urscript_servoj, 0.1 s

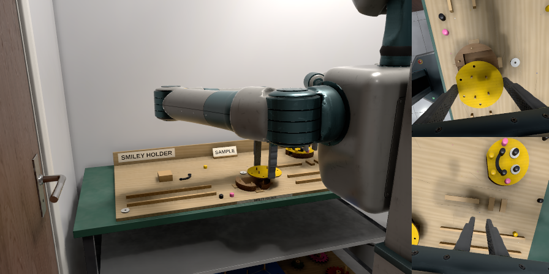R joints 96 40 -98 112 92 -84 -103, 560 -184 919, 0 0 -100, -9 -100 0, 28. L joints 87 26 -92 117 86 -89 -3, 497 58 886, 0 1 -100, 100 -9 0, 112. Torso joints 665. Base. Camera -504 631 1334, 91 -32 -28, -34 -94 -1
servoj([1.6759, 0.6996, -1.7147, 1.9546, 1.6137, -1.4690, -1.8059]) # right
rq_move(200) # right
servoj([1.5134, 0.4463, -1.5987, 2.0461, 1.4976, -1.5525, -0.0552]) # left
rq_move(31) # left
set_torso([0.665])
set_base([0.000, 0.000, 0.0000])

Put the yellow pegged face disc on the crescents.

servoj([1.5136, 0.4595, -1.5986, 2.0527, 1.4977, -1.5525, -0.0620]) # left
rq_move(40) # left
set_base([0.000, 0.000, -0.0001])
